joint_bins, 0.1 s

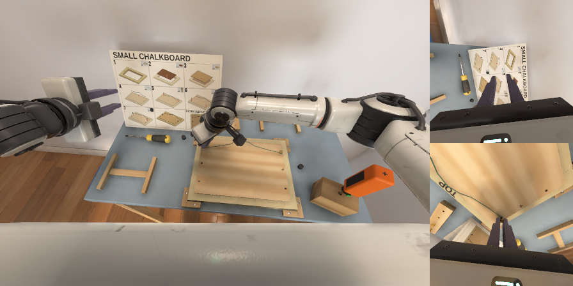R joints 71 16 -91 93 62 -69 40, 470 40 60, 20 24 -95, -65 76 5, 8. L joints 23 74 -31 141 24 -66 -25, 501 296 251, 85 0 -52, 52 -1 85, 30. Torso joints 394. Base. Head 0 57. Camera 140 0 570, 55 0 -84, 0 -100 0

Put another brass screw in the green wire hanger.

128 128 128 127 128 128 128 0 128 128 128 128 128 128 128 59 128 128 128 128 128 128
